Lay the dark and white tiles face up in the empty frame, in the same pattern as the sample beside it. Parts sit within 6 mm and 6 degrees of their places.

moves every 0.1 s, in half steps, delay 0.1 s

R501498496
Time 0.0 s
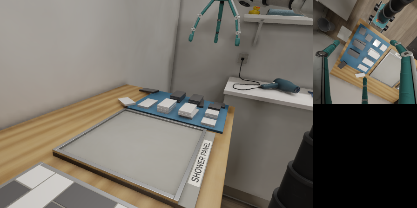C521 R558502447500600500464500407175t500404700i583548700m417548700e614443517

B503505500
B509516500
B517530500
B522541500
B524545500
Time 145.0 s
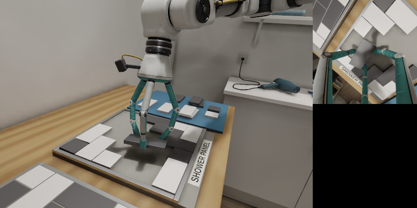C521 R498561350495598482528519594061t500460699i531518699m469518699e576468413

R487506424496526501500
R491504451497518501500
R496502473
hold
hold
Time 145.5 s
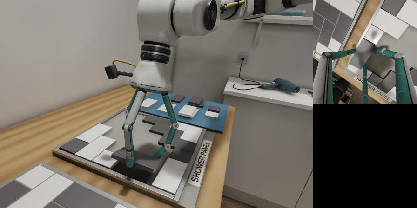C521 R496563340492598481539521590061t500460699i531518699m469518699e571469409

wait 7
R501498498
hold
hold
R499506497
R499512497
R499520497500498500500
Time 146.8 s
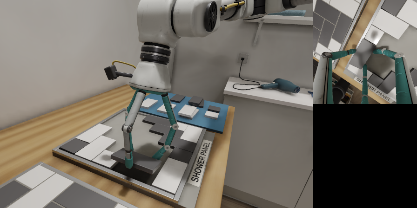C521 R496564340492598481540521590061t500460699i531518699m469518699e571470409

R499520496
R501520496
R501516496
hold
R501506498t500506500i499496500m501496500
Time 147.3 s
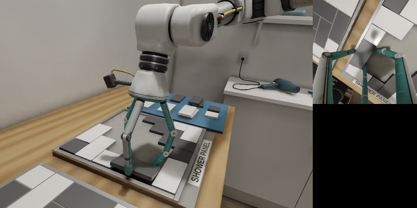C521 R495568339492598481539521590061t500460699i531518699m469518699e570472409

Rt500502500i500499500m500499500
Rt500499500i501500500m499500500
Ri501501500m499501500
Rt500499500i502501500m498501500
Rt500498500i503502500m497502500
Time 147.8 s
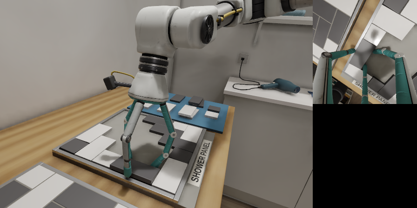C521 R495568339492598481539521590063t500459700i531519699m469518699e570472408

Rt500497500i505502500m496502500
Rt500499500i505502500m495503500
Ri505502500
Rm496502500
Ri503502500
hold
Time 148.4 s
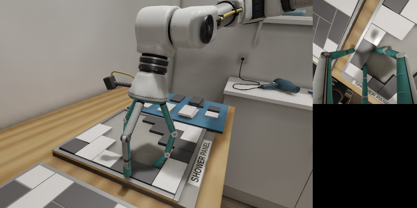C521 R495568340492598481539521590072t500457700i537521699m464521699e570472409

hold
R497488501503496499500t500499500i504503501m495503501
R493476508503490497500i505503501m494503501
R480462523508476496500i504502501m496502501
R467456538511462497500i499499500m501500500
R453460554518446497500m502499500e465462478
R443468566522434497500e455464469
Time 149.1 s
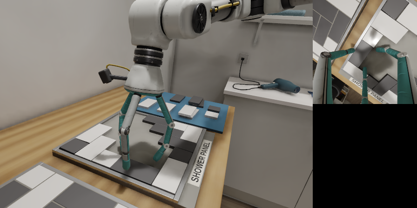C521 R492563344496599484527516595078t500456700i540523700m460523700e567468407

R438478575526426498500m501499500e454472466
R435486578527422500500e460482468
R437492578526420504500e465490472
R438494581525420506500e477492480
R440496582525420508500e485494487
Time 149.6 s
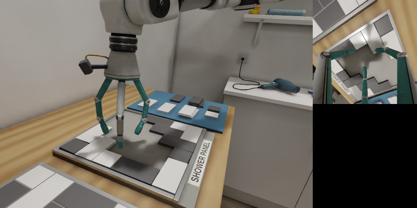C521 R481560360500600499479501598077t500456700i539523700m461522700e559464401

R440498582525420512500e492494493
R440498582522420516500
R440498583522420517500
R445500581519424519500
R448502578517428518500
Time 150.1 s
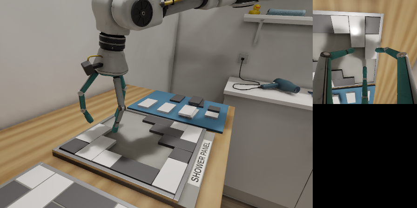C521 R468560377489599511433484573077t500456700i539523700m461522700e559463401

R455502568513438517500
R463502555510448514500
R475502538507462511500
R484502522506476508500
R492512512e507508504
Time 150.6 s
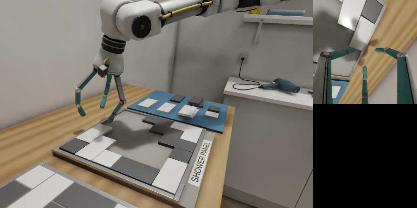C521 R459561389475596512414472542077t500456700i539523700m461522700e563465404

R497522503501494503500e501508498
R500524500
R501520496
R502514494
R501506492
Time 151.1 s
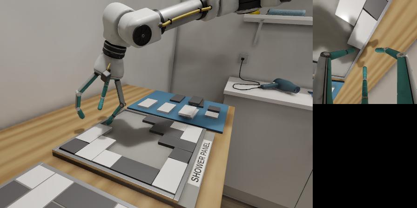C521 R459565390473596512412471538077t500456700i539523700m461522700e563467404

R497500489
R496498486
R496498486
R497496489
R501492496
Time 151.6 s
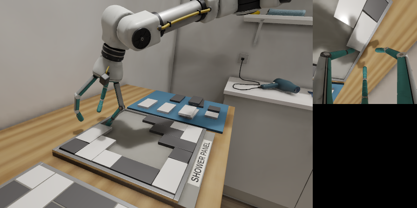C521 R458566389473596512412471538077t500456700i539523700m461522700e562467403

R505484504
R506472506
R506460506
R505466504
hold
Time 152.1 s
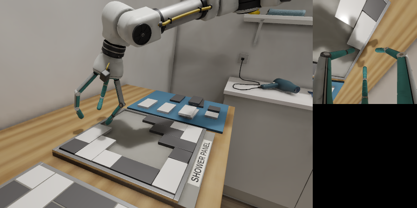C521 R458562390473596512412471538077t500456700i539523700m461522700e563465404

R501488498
hold
hold
hold
hold
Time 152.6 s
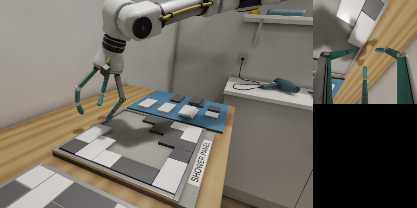C521 R458560390473596512412471538077t500456700i539523700m461522700e563465404

R510490501
R523482507
R550474522497500495500
R577472535496500492500
R607478551495500488500
R631484563494500486500e601482560
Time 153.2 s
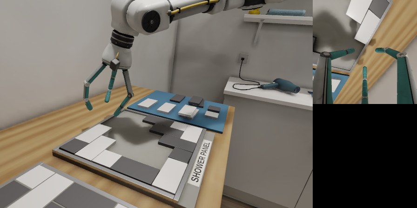C521 R468557394476596510412474539077t500456700i539523700m461522700e572462410

R646490570495500484500e611482559
R651494572493502483500e617484554
R652496570493502483500
R654496571493502483500
R653500572493500483500
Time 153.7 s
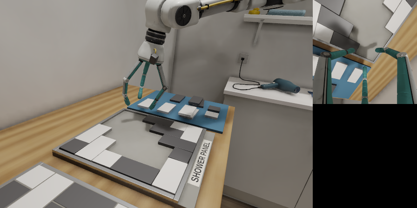C521 R497556408486599506410484540077t500456700i539523700m461522700e595459420

R653502572493500483500
R646510570493500483500
R639518564493500483500
R619522555494500486500
R599522545495500488500e568504505
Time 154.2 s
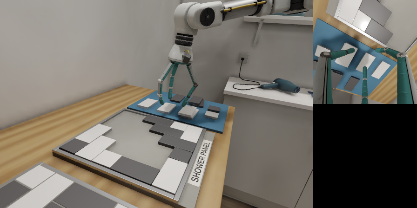C521 R525558421496600501409496541077t500456700i539523700m461522700e617461424

R570516531
R546510519500500494500
R525504508
R512502502
hold
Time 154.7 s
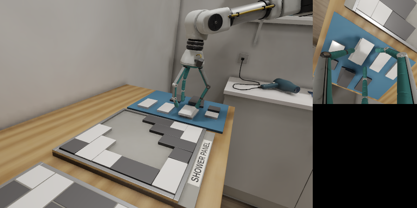C521 R535561425500600500409500541077t500456700i539523700m461522700e623461425

hold
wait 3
R501506498498500499500
R501516496
R501526496
R501530496
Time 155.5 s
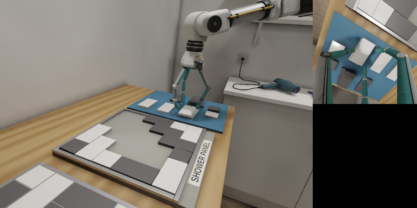C521 R535563425500600500409501541077t500456700i539523700m461522700e622462425

R501524496
R501518496
R501508498
hold
hold
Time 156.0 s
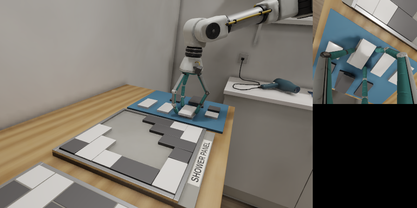C521 R535567425500600499409501541077t500456700i539523700m461522700e621463425

Rt500503500i498499500m503499500
Rt500505500i496497500m504497500
Rt500505500i496497500m505497500
Rt500505500i496497500m505497500
Rt500502500i498499500m502499500
Rt500506499i493496499m507496499
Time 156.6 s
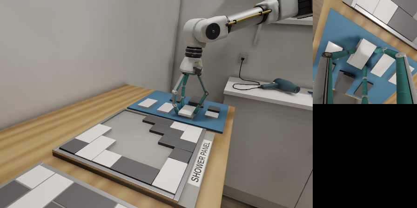C521 R535567425500600499409501541067t500460700i535520700m466520700e621463425

hold
Rt500508499i493495499m506495499
Ri496495499m504495499
Ri497495499m503494499
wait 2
R497486489
R493476477i498494499m502494499
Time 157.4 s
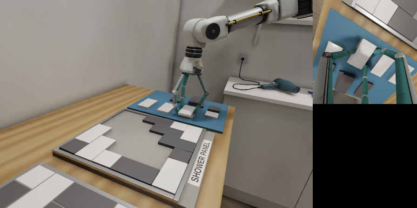C521 R535567425500600499409501541062t500461700i531519699m469519699e621463425

R482464450499500497500
R470458423497500495500
R457462394496500492500i499495500e436486496
R445470371497500491500e412484493
R440482359495500488500e395486485
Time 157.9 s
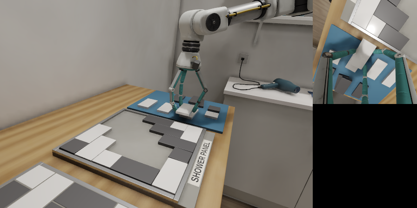C521 R529561411503600498409504541062t500461700i532519699m469519699e613461424

R440490353495500488500e387492480
R439494350495500488500e383496473
R439496350495500490500e379498465
R439498350495498490500e379498459
R439500350493498489500
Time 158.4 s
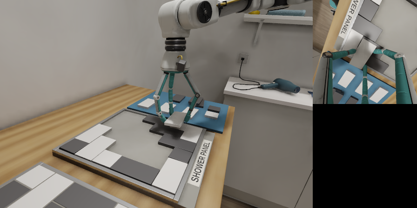C521 R517560383511599495409512541062t500461700i532519700m469519699e590459419

R442502355495498490500
R445506363495500490500
R454510380497500491500
R460510401496500492500
R475508429
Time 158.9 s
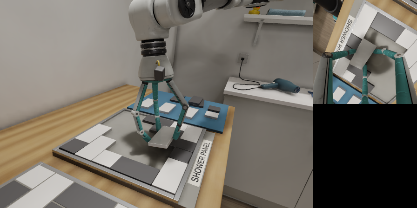C521 R507562358518598492410520540062t500461700i532519700m469519699e569461408

R483504455e469506478
R491500476e485500489
hold
R500498494
hold
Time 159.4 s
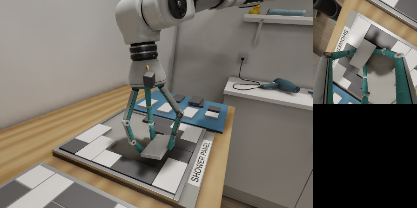C521 R504563353519598491410521539062t500461700i532519700m469519699e564462405

hold
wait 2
R503506497
R503512497
R503520497
R503520499
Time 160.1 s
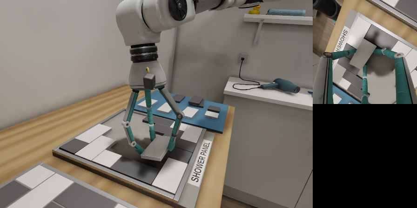C521 R505564353519598491410521539062t500461700i532519700m469519699e564463405

R503520499
R501516498
R501510496
R501506496t500506499i499496499m501496499
Rt500502500i500499500m500499500
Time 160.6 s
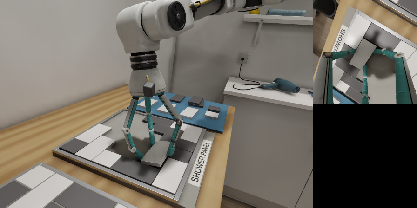C521 R505568353519598491410521539062t500461700i532519699m469519699e564465405

Rt500499500i501500500m499500500
Rt500499500i501501500m499501500
Rt500498500i502501500m498501500
Rt500498500i503502500m497502500
Rt500496500i505502500m495503500
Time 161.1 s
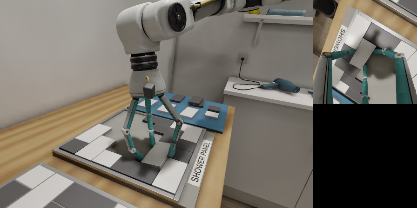C521 R505568353519598491410521539065t500458700i532520699m468519699e564465405

Rt500498500i506503501m495503501
Rm495502501
Rt500501500i504502501m495502501
Ri504502500
R501500498m496502500
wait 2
R503488497501500503500t500499500i503502500m495503500
R505474497505500510500m494503500
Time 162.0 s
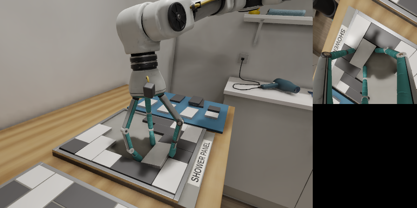C521 R505568353519598491410521539074t500456700i538522699m464521699e564465405

R508458494510500522500i502501500m496502500
R515450492516500537500i499499500m501499500
R520454490521500547500i498499500
R521462488525500554500m503498500e560486536
R521476488523500554500
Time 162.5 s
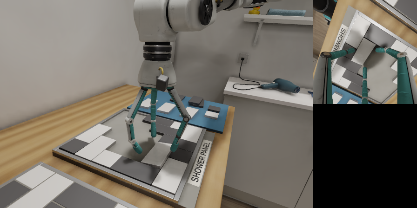C521 R505561353500600500408500540078t500455700i539523699m460523699e572461411

R517484487519500546500
R513490487512500535500
R507496490507500523500
R504510493
R503522497503500505500
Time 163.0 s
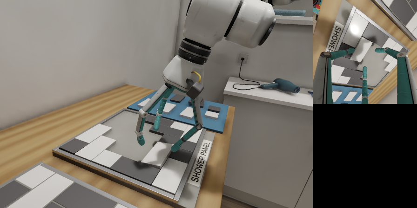C521 R506559352474596511412472539076t500455700i539523699m462522699e578463414

R501526496
R499522497
R499514497
R496506499
R494500500
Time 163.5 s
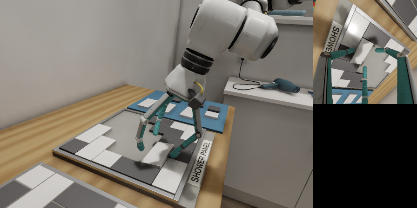C521 R506563352473596512413471539076t500455700i539523699m462522699e577466413

R491498501e500492500
R491498501
R494496500
R501494498
R508486494
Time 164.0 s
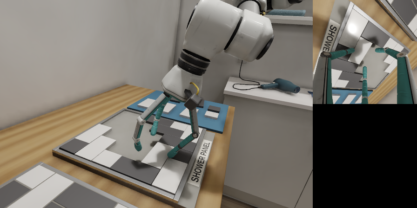C521 R504563353473596512412471539076t500455700i539523699m462522699e576465413

R513472494
R511462493
R508466494
hold
hold
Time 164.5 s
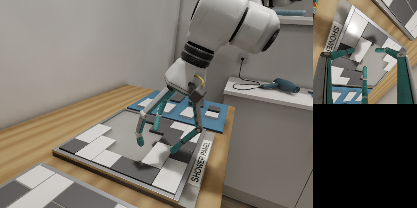C521 R506558352473596512413471539076t500455700i539523699m462522699e578463414

hold
hold
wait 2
R504494508
R510490520
R521486551499500497500
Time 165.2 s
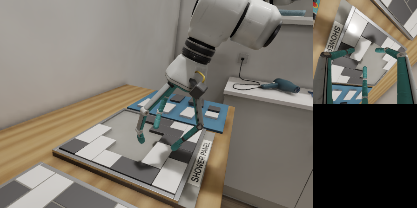C521 R506557353473596512412471539076t500455700i539523699m462522699e579462414

R535486581497500495500e584484540
R547488616497500491500e617480546
R556492640495500488500e638484547
R561494656495500488500e648488541
R566496662495500488500e648494531
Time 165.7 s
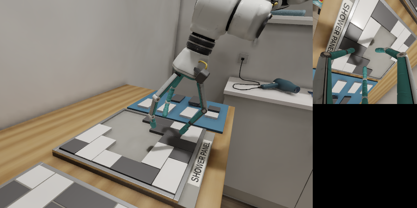C521 R515556375478597509411477539076t500455700i539523699m462522699e600459422

R567496664495502488500e639498519
R567496664495502488500e627498511
R567498664495502488500
R564496666495500488500
R567498664496500486500
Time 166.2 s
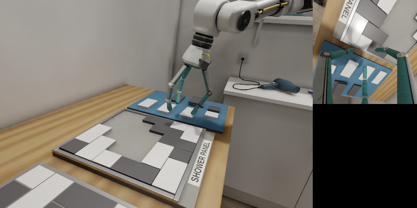C521 R528556406486599506410485540076t500455700i539523699m462522699e624459425

R566498666496500486500
R567500664496500486500
R567502664495500488500
R564510659497500489500
R561516650497500489500
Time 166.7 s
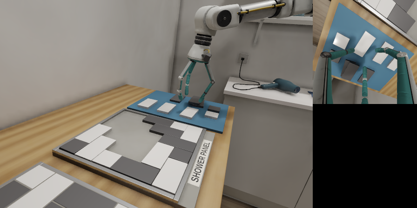C521 R541557438494600502409494541076t500455700i539523699m462522699e634460424

R553520628497500491500
R542520604499500491500
R531516573
R521510547
Re485492501
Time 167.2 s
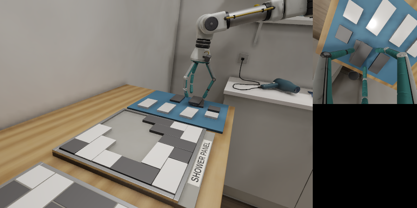C521 R550561458500600500409500541076t500455700i539523699m462522699e632461424

R506500508
hold
hold
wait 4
R501506496
R502516494498502499500e484496503
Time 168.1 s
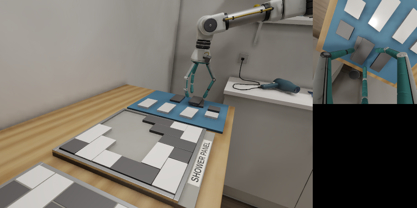C521 R550561460500600500409500541076t500455700i539523699m462522699e632461424

R502526494e482496505
R502528494
R502524494
R501516496
hold
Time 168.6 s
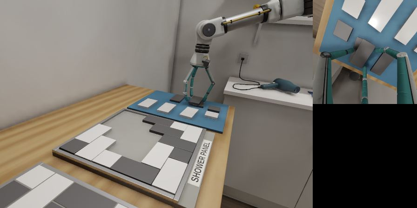C521 R550566459500600499409500542076t500455700i539523699m462522699e630461424

hold
hold
Rt500503500i498498500m502499500
Rt500505500i496497500m504498500
Rt500505500i496497500m504498500
Rt500505500i496498500m504498500
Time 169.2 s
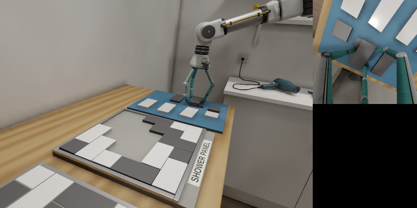C521 R550567459500600499409501542069t500459700i536520700m465521699e630461424

hold
Rt500507499i492496499m507495499
hold
Rt500507499i494495499m507495499
Rt500507499i497495499
Rm504495499
Rm503495499
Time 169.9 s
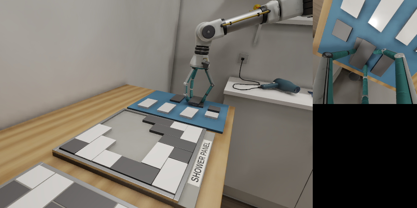C521 R550567459500600499409500542061t500461700i530519699m470519699e630461424

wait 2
R497488489500504500500i498494499m502494499
R490478478501508498500
R475466452501518498500
R459462426499530496500
R443466396497542495500
R429474376496552494500i499494500m501495500e446488499
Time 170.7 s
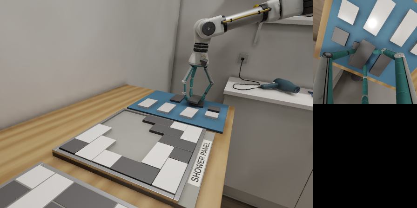C521 R546563452501600499414502551061t500461700i531518699m469519699e627460424

R422484364494558494500e433486499
R420490357494562494500e421488498
R419494354494562494500e418488495
R419496354493562496500e416492492
R419496354493562496500e413494489
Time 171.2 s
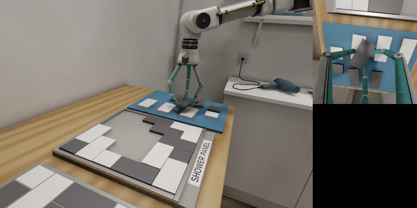C521 R531561427504600495439507579062t500461700i531518700m469519699e613457424

R418496356492564498500e416492486
R419496354492564498500
R421498355490564497500
R421496355490562499500
R423496355490562499500e418500474
